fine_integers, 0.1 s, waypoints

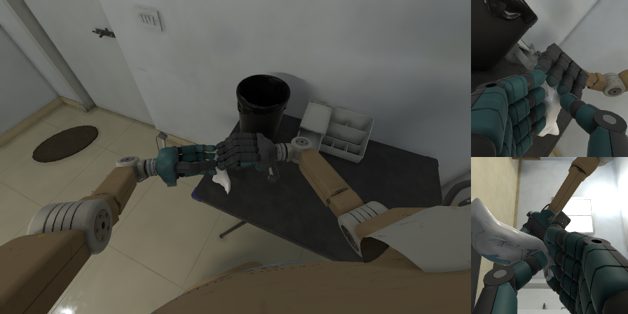R 490 -138 913, 24 97 0, 0 0 100, 0, tips 0 -16 180, 43 5 185, 14 5 185, -14 5 184, -43 5 184. L 501 -86 896, -22 -98 -3, -73 14 67, 23, tips 0 31 181, 43 -17 184, 14 -17 184, -14 -17 184, -43 -17 184. Camera 89 -28 1488, 55 -20 -81, -35 -94 0
48969,-13759,91313,2587,20953,20919,0,0,-1556,17994,4273,522,18451,1424,531,18455,-1425,517,18449,-4273,517,18449,50066,-8610,89598,13998,-8151,4795,2267,0,3099,18072,4273,-1750,18421,1424,-1748,18421,-1425,-1748,18421,-4273,-1748,18421

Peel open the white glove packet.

49043,-13714,91218,2842,20912,21019,59,0,1098,16615,4273,-829,17825,1424,-822,17828,-1424,-832,17824,-4273,-832,17824,50067,-8751,89676,14018,-8097,4797,685,0,3022,18056,4273,-2182,18394,1424,-1001,18333,-1424,-1001,18333,-4273,-1001,18333
